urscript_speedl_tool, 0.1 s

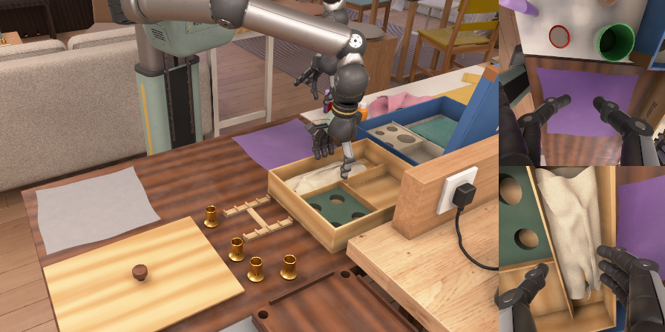R 216 623 978, -6 99 12, -44 -14 89, 70, tips 0 -57 146, 23 29 147, 0 31 147, -23 33 147. L 224 580 1266, -8 100 -5, 51 0 -86, 30, tips 0 25 144, 23 -102 129, 0 -23 147, -23 -102 129. Base. Camera 1505, 0 55 84, 100 0 0

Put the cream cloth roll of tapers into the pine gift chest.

speedl(in_tool([-0.067, 0.010, -0.022, -0.13, -0.32, -0.04]), a=5) # right
rq_move(113) # right
set_thumb([0.000, 0.000, 0.000]) # right
set_index([0.000, 0.000, 0.000]) # right
set_middle([0.000, 0.000, 0.000]) # right
set_ring([0.000, 0.000, 0.000]) # right
speedl(in_tool([0.005, -0.001, 0.000, 0.00, 0.00, 0.00]), a=5) # left
rq_move(194) # left
set_thumb([0.000, 0.000, 0.000]) # left
set_index([0.000, 0.000, 0.000]) # left
set_middle([0.000, 0.000, 0.000]) # left
set_ring([0.000, 0.000, 0.000]) # left
set_base([0.000, 0.000, 0.00])
